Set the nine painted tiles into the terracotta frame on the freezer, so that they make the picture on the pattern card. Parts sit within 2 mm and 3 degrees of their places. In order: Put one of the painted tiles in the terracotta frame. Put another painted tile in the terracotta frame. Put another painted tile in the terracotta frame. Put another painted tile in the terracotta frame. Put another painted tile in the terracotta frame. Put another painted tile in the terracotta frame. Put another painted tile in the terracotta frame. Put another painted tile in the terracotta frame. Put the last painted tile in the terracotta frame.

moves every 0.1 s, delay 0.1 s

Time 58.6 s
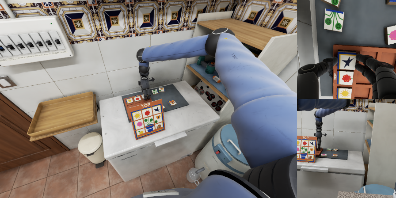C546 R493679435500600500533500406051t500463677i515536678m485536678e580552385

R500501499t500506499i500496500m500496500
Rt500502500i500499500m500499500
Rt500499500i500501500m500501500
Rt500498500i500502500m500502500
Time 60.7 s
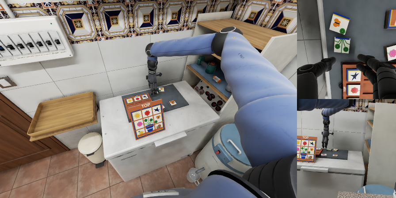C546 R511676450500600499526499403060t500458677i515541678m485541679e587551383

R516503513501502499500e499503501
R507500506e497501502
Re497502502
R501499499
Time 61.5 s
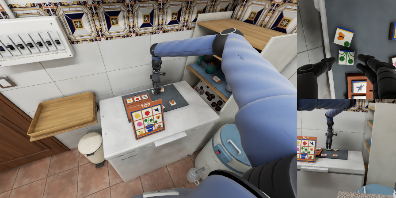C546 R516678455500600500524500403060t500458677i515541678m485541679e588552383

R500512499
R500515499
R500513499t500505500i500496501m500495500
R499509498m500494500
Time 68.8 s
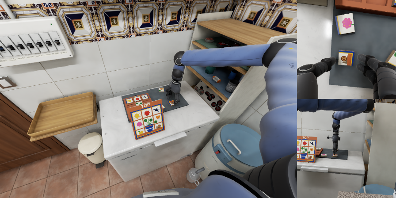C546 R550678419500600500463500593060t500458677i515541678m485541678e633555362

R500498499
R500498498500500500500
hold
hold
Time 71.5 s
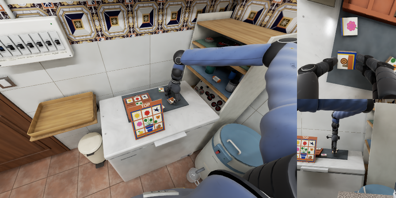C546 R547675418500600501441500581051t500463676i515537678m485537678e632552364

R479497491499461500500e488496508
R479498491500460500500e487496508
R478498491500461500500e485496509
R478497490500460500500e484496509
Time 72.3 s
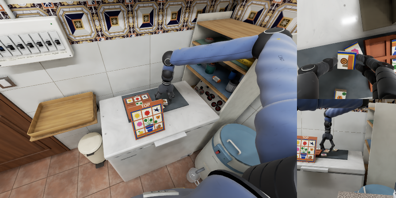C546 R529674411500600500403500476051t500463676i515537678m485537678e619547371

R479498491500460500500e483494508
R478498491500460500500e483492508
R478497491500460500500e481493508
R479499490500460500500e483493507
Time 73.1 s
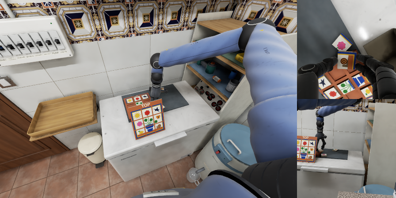C546 R511674404500600500488500401051t500463676i515537678m485537678e603541378

R484503493500471500500
R488501494500478500500
R492500496500486501500
R495499497500492501500
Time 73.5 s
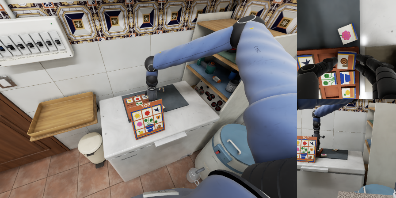C546 R505676401500600499528499404051t500463676i515537678m485537678e598540380

R498499498500495500500
R498502498
R499504499
R499504499
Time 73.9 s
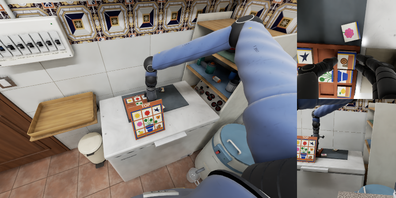C546 R504677401500600499534499406051t500463676i515537678m485537678e597540380

hold
hold
hold
hold
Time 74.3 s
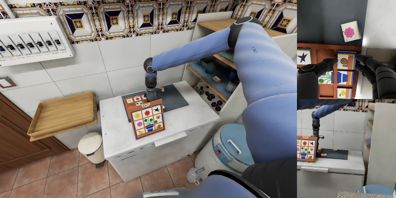C546 R504678401500600499533499406051t500463676i515537678m485537678e597541380

R500501499
R500503499
R500503499
R499501499t500506499i500495500m500496500
R499500499t500502500i500498500m500499500
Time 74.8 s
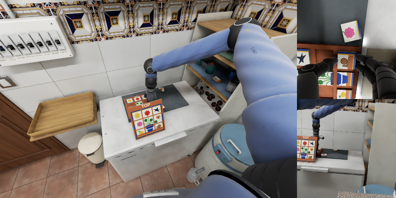C546 R505680401500600499533499406051t500463676i515537678m485537678e596542380

Rt500499500i500501500m500501500
Rt500498500i500502500m500502500
Rt500496500i500503500m500503500
Ri500504500m500503500
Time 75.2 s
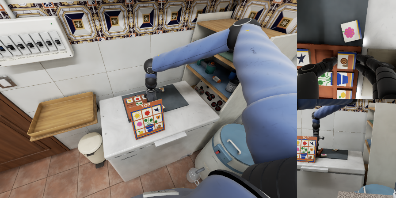C546 R504680401500600499533499406054t500462677i515538678m485538678e596542380

Rm500503500
Ri500503500m500503500
Rm500503500
Ri500502500
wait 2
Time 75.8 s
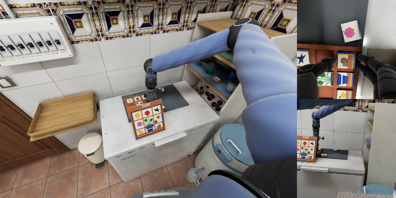C546 R505680401500600499533499406060t500459677i515541678m485542678e596542380

R499497498
R499493498
R499488499t500499500i500499500m500499500
R501485500500499500500
R511486501500495500500t500499500e508491496
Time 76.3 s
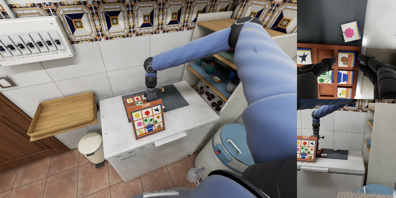C546 R505676401500600499534499406061t500459677i515541678m485542678e598540380

R523490504500491500500t500499500e519490492
R536499507501486500500e528496489
R545507509501483500500e533502487
R538507508500486500500
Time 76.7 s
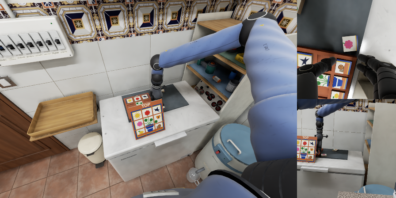C546 R519676404500600500551500414061t500458677i515541678m485541678e609537375

R524505505500491500500
R511501502500495500500
R503499500
hold
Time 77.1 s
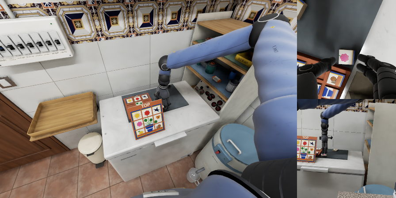C546 R526677406499600499559500419061t500458677i515541678m485541678e613537373

R500499499501500499500
R500499499
hold
R499498499500500500500
hold
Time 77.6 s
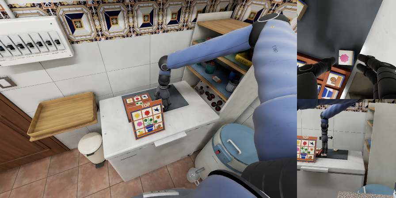C546 R526677406500600500559500419061t500458677i515541678m485541678e613537373

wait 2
R499506498
R498513498
R498515498
R499513498t500504500i500496500m500496500e504520500
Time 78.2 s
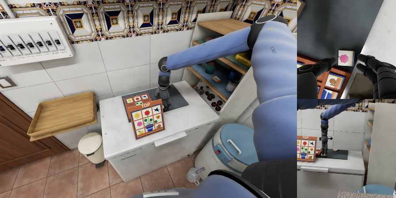C546 R525681406500600500559500419061t500458677i515541678m485541678e612540374

R499509498t500505500
R500505498t500505500i500496500m500495500
R499501499t500501500i500500501m500500501
Rt500503499i500498500m500498500
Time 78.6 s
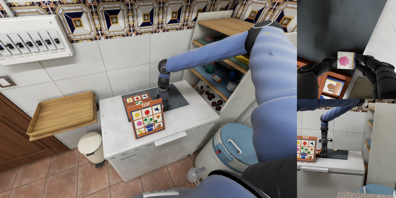C546 R525684406500600500559500419054t500462677i515538678m485538678e613543374

Rt500506499i500496500m500496500
Rt500508498i500494499m500494499
hold
Rt500507499i500493499m500494499
hold
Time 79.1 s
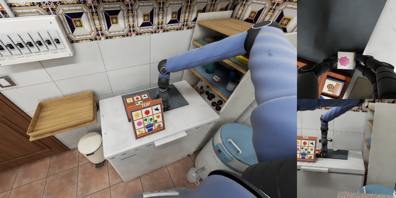C546 R525684406500600500559500419051t500464676i515537678m485537678e612543374

R499497499
R499493499m500493499
R499486499
R498480498500502500500
R492478498500507500500
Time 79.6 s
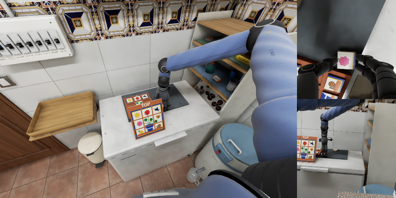C546 R525679406500600500558500419051t500463677i515536678m485536678e614541373

R483479499500513500500
R473484499500522499500
R465489499500529499500e472502512
R460494499500534499500e469505513
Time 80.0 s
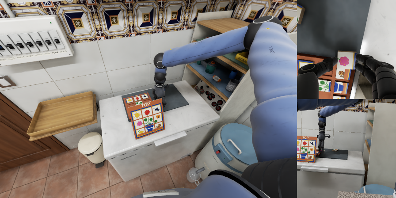C546 R515673406501600500531500405051t500463677i515536678m485536678e606539376

R456497499501537500500e464511514
R455498498501539500500e464513513
R455499498501539499500e461513513
R454499498501539500500e462514511
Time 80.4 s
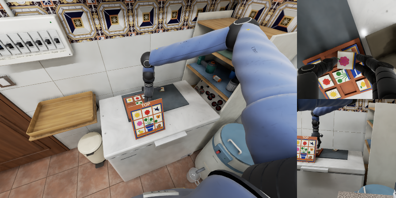C546 R497672406502600500474501403051t500463677i515536678m485536678e591543382

R454498499501539500500e460508510
R455499498501539500500e453500509
R455497499502538500500e456498507
R459501498502534500500e462508505
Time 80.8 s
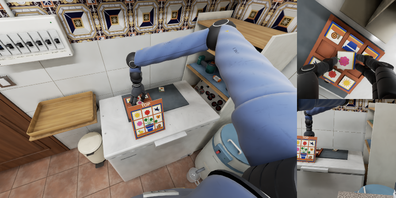C546 R475672406503600501421503438051t500463677i515536678m485536678e572543386

R467504498501529500500e467507504
R476502499501522500500e473496502
R484502499501514500500e482498501
R490503498501508500500e489503500
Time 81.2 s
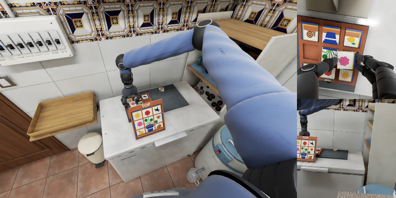C546 R467674406504600501408504462051t500463677i515536678m485536678e560544387

R495498499501504501500
R498502498
R499503499500501500500
R499504499
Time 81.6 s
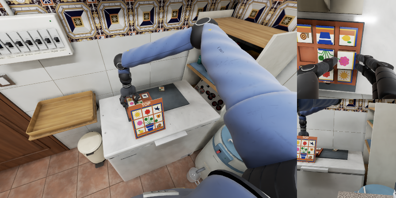C546 R465674406503600501406503466051t500463677i515536678m485536678e559544387

hold
R499500498
hold
hold
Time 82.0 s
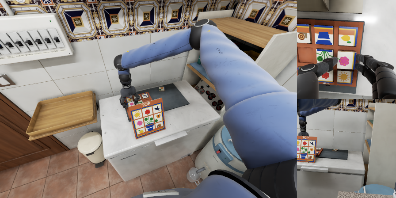C546 R465675406503600501406503466051t500463677i515536678m485536678e559544387

hold
R499500500
R499502500
R500503499
R500502499t500506499i500496500m500496500
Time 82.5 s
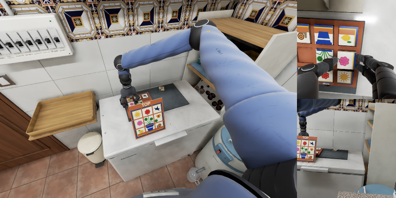C546 R465676406503600501406503466051t500463677i515536678m485536678e559545387

Rt500502500i500499500m500499500
Rt500499500i500501500m500501500
R499499498t500498500i500502500m500502500
Rt500496500i500503500m500503500
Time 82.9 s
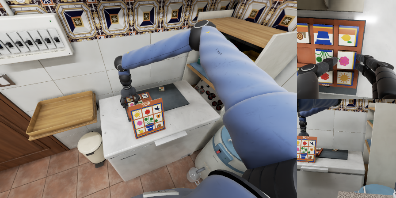C546 R465677406503600501406503466053t500462677i515538678m485538678e559545387

hold
hold
Rt500496500
hold
Rt500496500
Rt500495500
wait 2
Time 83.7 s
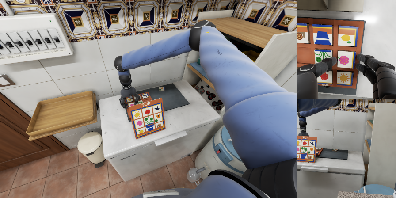C546 R465677406503600501406503466058t500459676i515540678m485540678e559545387

Rt500495501
hold
Rt500494501
R500496499
R500493499
R501490499
R501487500t500501500
R506487505499501500500t500503500i500501500m500501500
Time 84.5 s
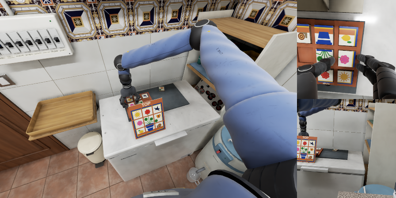C546 R466674406503600501406503466063t500454677i515540678m485540678e560543387

R514489511499502500500
R524494520500503500500
R531497526501504500500e523497498
R537499531500506500500
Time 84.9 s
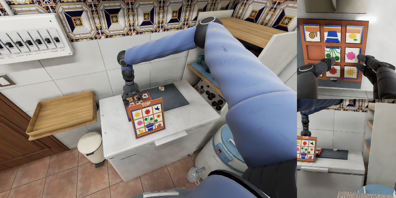C546 R473671413503600501405503469061t500457677i515540678m485540678e568542386

R540498534500506500500
R542499534500506501500
R543498534501506501500e526502496
R543499535501506500500e522501496
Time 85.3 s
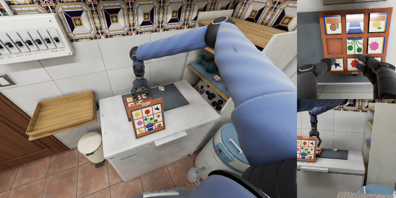C546 R491671428502600500402502478061t500457677i515541678m485541678e580542384

R542498535501507500500e520502496
R541498535500507501500e519503496
R542498535500506501500
R542499534501506500500
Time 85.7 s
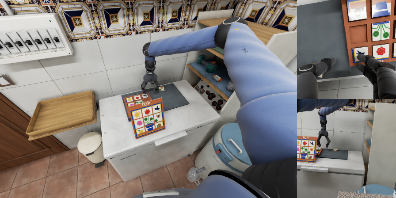C546 R509671443500600499401500488061t500457677i515541678m485541678e589542382

R542501534501506500500
R537504530501505500500
R533507526501505500500
R523506519501504500500e498507501
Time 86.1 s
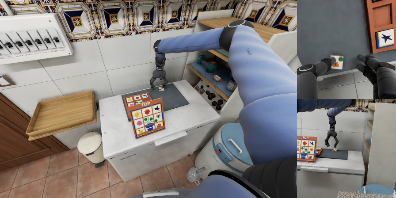C546 R526673457500600500400500496061t500457677i515541678m485541678e593545381

R514503512
R506500506501501499500
R502499501
hold
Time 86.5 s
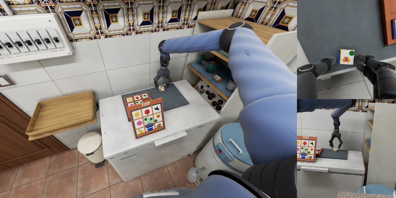C546 R532675462500600500400500499061t500457677i515541678m485541678e592546381

hold
hold
R499505499
R499512498
R500515498
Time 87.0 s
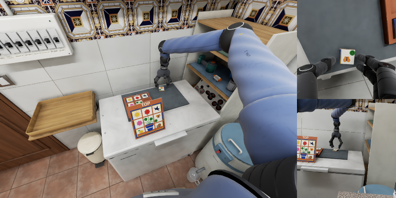C546 R532677463500600500400500499061t500457677i515541678m485541678e592547382

R500514498t500505500i500496500m500496500
R500509498i500495500m500495500
R499504498t500506500i500495500
R499501499t500502499i500499500m500499500
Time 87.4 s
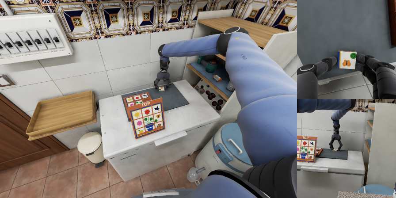C546 R532682462500600500400500499054t500461677i515537678m485537678e591550382

R500501498t500504499i500497500m500498500
Rt500507498i500495499m500496499
Rt500507498m500495499
R500501498500500500500t500508499i500493499m500494499
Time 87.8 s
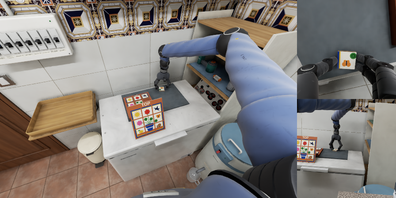C546 R532682463500600500400500499051t500463676i515537678m485536678e592551382

hold
R500500498m500494499
R500497498
R500492498
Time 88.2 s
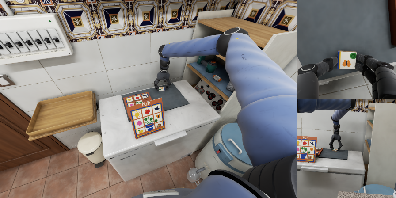C546 R532682463500600500400500499051t500463677i515537678m485536678e592551382

R499485499
R498480497
R493478490500499500500
R487479482500497500500
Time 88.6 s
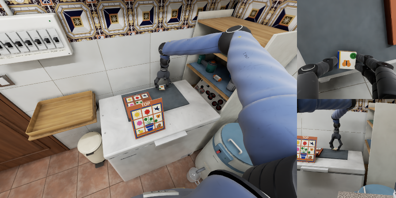C546 R532676462500600500400500499051t500463677i515536678m485536678e594547381

R479484472500494501500e504489498
R473489464499492501500
R468494456499491501500
R464497452499490501500
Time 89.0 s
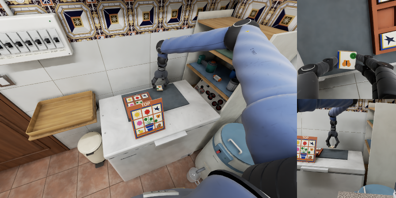C546 R522671449499600500401499490051t500463677i515536678m485536678e597542380

R463498451499489501500e497499501
R464499452499489501500e494500502
R468500457499491502500e494502502
R473502464499493502500e494502502
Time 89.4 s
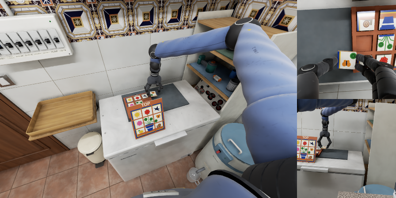C546 R507671429497600500403497474051t500463677i515536678m485536678e596542380

R480502473499494501500e494503502
R487503481499496500500
R492502489499498500500
R495500494
